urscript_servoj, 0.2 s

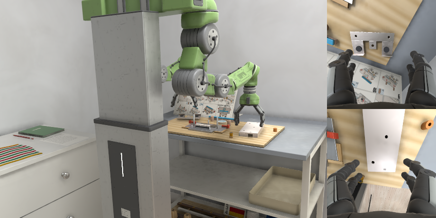R joints 6 -25 91 35 45 -127 117, 486 -239 78, 0 0 -100, 22 -98 0, 101, tips 18 -58 147, 18 58 147, -18 58 147, -18 -58 147. L joints 5 38 29 35 45 -127 -27, 659 244 100, 0 0 -100, -37 93 0, 126, tips 18 74 147, 18 -74 146, -18 -74 147, -18 74 147. Torso joints 704. Base. Camera -973 -782 485, 79 58 -21, 58 -81 -5
servoj([0.1027, -0.4331, 1.5951, 0.6159, 0.7885, -2.2160, 2.0355]) # right
rq_move(52) # right
set_thumb([0.018, -0.058, 0.147]) # right
set_index([0.018, 0.058, 0.147]) # right
set_middle([-0.018, 0.058, 0.147]) # right
set_ring([-0.018, -0.058, 0.147]) # right
servoj([0.0796, 0.6616, 0.5107, 0.6064, 0.7898, -2.2245, -0.4761]) # left
rq_move(0) # left
set_thumb([0.018, 0.074, 0.147]) # left
set_index([0.018, -0.074, 0.146]) # left
set_middle([-0.018, -0.074, 0.147]) # left
set_ring([-0.018, 0.074, 0.147]) # left
set_torso([0.704])
set_base([0.000, 0.000, 0.0000])

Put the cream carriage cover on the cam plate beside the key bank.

servoj([0.1039, -0.4217, 1.5735, 0.6059, 0.7706, -2.1875, 2.0627]) # right
servoj([0.0787, 0.6608, 0.5109, 0.6071, 0.7886, -2.2232, -0.4744]) # left
set_index([0.018, -0.074, 0.147]) # left
set_middle([-0.018, -0.074, 0.146]) # left
set_ring([-0.018, 0.074, 0.146]) # left
